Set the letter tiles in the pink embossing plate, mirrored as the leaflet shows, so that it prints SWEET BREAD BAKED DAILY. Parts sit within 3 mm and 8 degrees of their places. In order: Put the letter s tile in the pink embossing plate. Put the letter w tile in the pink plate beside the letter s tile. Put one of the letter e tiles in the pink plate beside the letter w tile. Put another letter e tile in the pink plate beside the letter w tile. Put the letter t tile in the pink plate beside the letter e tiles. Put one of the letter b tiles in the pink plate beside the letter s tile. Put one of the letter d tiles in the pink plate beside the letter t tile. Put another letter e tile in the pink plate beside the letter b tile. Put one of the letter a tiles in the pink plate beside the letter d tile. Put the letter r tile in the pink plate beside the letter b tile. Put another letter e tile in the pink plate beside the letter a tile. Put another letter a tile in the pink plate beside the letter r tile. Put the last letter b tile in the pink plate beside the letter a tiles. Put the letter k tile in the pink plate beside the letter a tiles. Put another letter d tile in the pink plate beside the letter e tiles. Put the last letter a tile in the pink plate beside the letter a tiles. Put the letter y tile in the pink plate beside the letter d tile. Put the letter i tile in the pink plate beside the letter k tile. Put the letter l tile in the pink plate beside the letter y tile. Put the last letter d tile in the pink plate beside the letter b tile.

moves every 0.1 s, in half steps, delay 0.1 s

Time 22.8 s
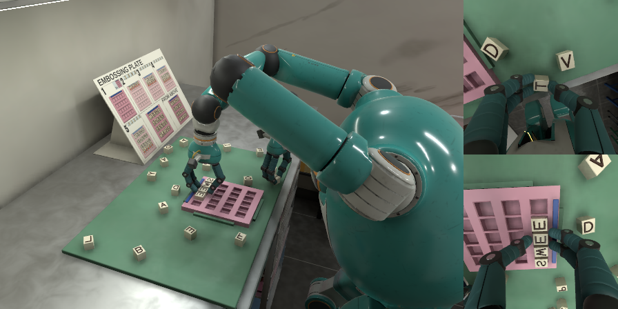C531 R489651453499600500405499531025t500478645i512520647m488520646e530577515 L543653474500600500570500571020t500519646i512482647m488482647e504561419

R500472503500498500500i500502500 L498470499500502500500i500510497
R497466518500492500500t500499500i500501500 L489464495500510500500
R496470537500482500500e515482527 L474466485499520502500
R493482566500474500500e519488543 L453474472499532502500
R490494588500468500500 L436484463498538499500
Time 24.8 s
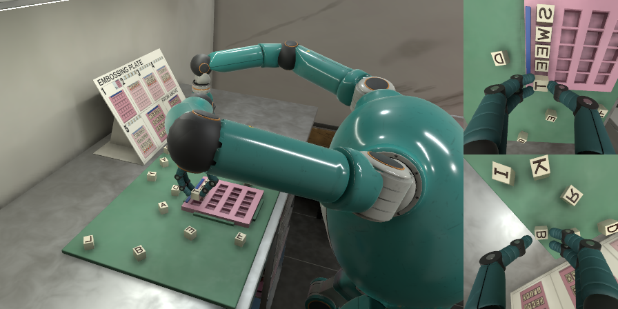C531 R480648532500600499420499440027t500478645i512522647m488521646e553582551 L486646442500600500595500468019t500519646i512483647m488482647e491569369

hold
R500502500t500497500i500503500m500504500 L500500500
R498510499503498500500 L500508500500498500500
R497518498m500503500 L500518500503496500500
R497520498 L500524500
R498518499 L500522500
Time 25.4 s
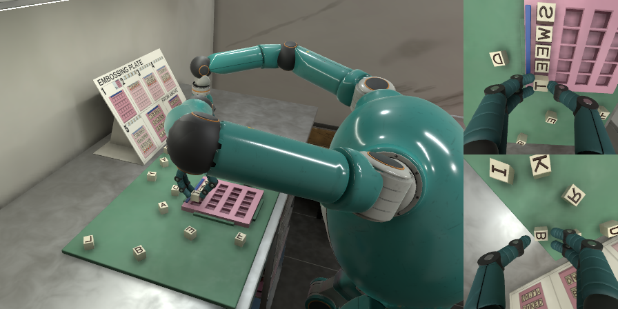C531 R480649532500600501420500440032t500475645i512524647m488524646e552583550 L486647442500600501595500470019t500519646i512483647m488482647e491570369

R500514500 L500516500
R502510501 L500514500
hold
R500502500
hold
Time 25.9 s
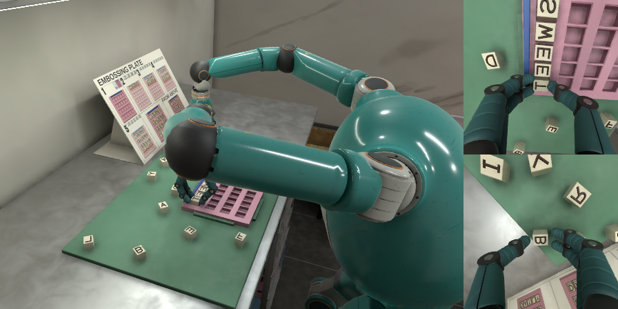C531 R480653532500600501420500440033t500475645i512525647m488524646e552584550 L486652442500600502595500470019t500519646i512483647m488482647e490572369

hold
Rt500504500i500496500m500496500 Lt500491497i500507498m500506498
Rt500505500i500495500m500495500 Lt500497499i500502499m500502499
Ri500495500 Lt500501500i500499500m500499500
Rt500505500i500495500m500495500 Lt500502500i500498500m500498500
Rt500505500i500495500m500495500 Lt500503500i500497500m500497500
Rt500502500i500495500m500495500 Li500497500m500497500
